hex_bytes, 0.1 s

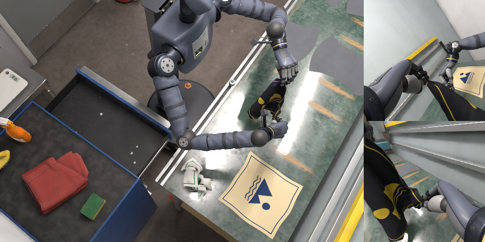R 409 1364 566, 5 76 65, 100 -5 -3, 0, tips 14 46 124, 22 51 126, 3 50 126, -12 47 122, -28 49 109. L 413 1205 679, 14 80 -58, -20 60 78, 0, tips 14 -54 118, 23 -60 125, 4 -57 125, -12 -53 121, -27 -55 109. Base. Camera 1581, -1 92 38, 100 2 0

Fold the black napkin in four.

83B7C67B779078C82BFF38008008008008008008008008008008008008008008007C28697EC7C3820818FFF800800800800800800800800800800800800800800800800800800
